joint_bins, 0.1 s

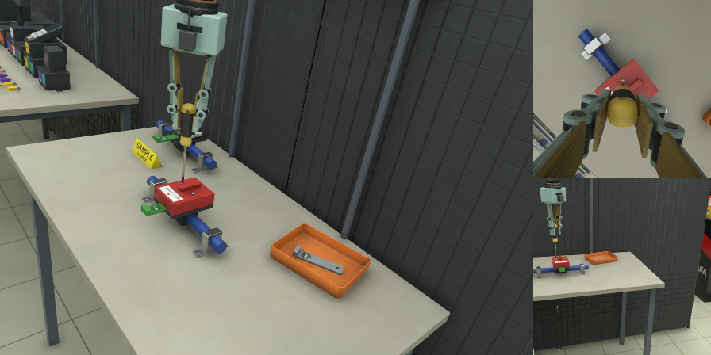R joints 10 43 75 0 63 -61, 926 -166 274, 0 0 -100, 77 -63 0, 32. Torso joints 157. Base. Camera 526 -1027 651, 54 70 -47, 83 -53 16

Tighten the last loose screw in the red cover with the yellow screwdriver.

128 129 127 128 129 97 33 128 128 128 128
